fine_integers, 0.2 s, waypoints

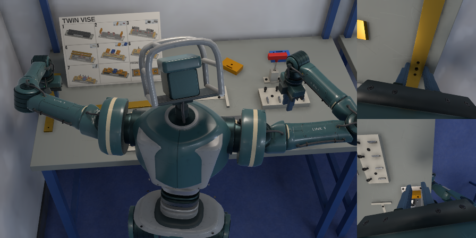R 338 -362 172, -2 -1 -100, -93 -36 2, 24. L 418 592 14, 1 1 -100, -17 99 1, 34. Base. Camera -848 -90 1409, 65 7 -75, 11 -99 -1
33802,-36189,17197,25775,-17684,-154,2426,41819,59248,1375,-2684,31224,215,3398,0,0,0

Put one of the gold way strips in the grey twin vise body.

33787,-36197,17206,25777,-17685,-153,2426,40175,59463,3981,-2683,31206,199,2301,8,1,0
